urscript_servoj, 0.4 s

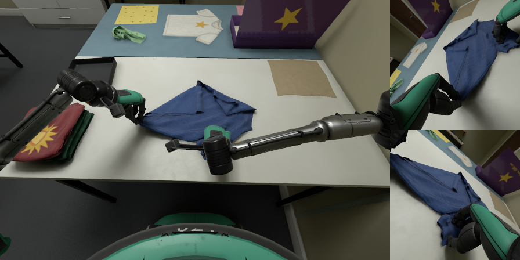R joints 77 34 -110 126 21 -89 112, 371 -46 796, 3 0 -100, 99 -14 3, 29, tips 15 25 124, 21 68 125, 4 68 125, -13 68 121, -28 71 110. L joints 24 50 -28 115 54 -70 0, 456 194 840, -8 6 -100, -78 61 10, 0, tips 16 -38 125, 22 -50 125, 8 -48 126, -13 -47 122, -27 -49 110. Torso joints 258. Base. Head 0 51. Camera 121 0 1297, 54 0 -84, 0 -100 0
servoj([1.3383, 0.5937, -1.9120, 2.1932, 0.3701, -1.5575, 1.9463]) # right
rq_move(179) # right
set_thumb([0.015, 0.025, 0.124]) # right
set_index([0.021, 0.068, 0.125]) # right
set_middle([0.004, 0.068, 0.125]) # right
set_ring([-0.013, 0.068, 0.121]) # right
set_little([-0.028, 0.071, 0.110]) # right
servoj([0.4208, 0.8787, -0.4845, 2.0137, 0.9432, -1.2221, -0.0051]) # left
rq_move(255) # left
set_thumb([0.016, -0.038, 0.125]) # left
set_index([0.022, -0.050, 0.125]) # left
set_middle([0.008, -0.048, 0.126]) # left
set_ring([-0.013, -0.047, 0.122]) # left
set_little([-0.027, -0.049, 0.110]) # left
set_torso([0.258])
set_base([0.000, 0.000, 0.0000])
set_head([0.0006, 0.8918])

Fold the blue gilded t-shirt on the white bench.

servoj([1.3357, 0.5924, -1.9167, 2.1888, 0.3634, -1.5567, 1.9489]) # right
rq_move(208) # right
set_thumb([0.015, 0.029, 0.124]) # right
set_index([0.021, 0.062, 0.125]) # right
set_middle([0.004, 0.062, 0.125]) # right
set_ring([-0.013, 0.060, 0.121]) # right
set_little([-0.028, 0.062, 0.110]) # right
servoj([0.4220, 0.8781, -0.4847, 2.0127, 0.9439, -1.2229, -0.0058]) # left
set_thumb([0.019, -0.072, 0.109]) # left
set_index([0.018, -0.030, 0.117]) # left
set_middle([0.005, -0.039, 0.121]) # left
set_ring([-0.013, -0.048, 0.122]) # left
set_base([0.000, 0.000, -0.0001])
set_head([0.0006, 0.8908])
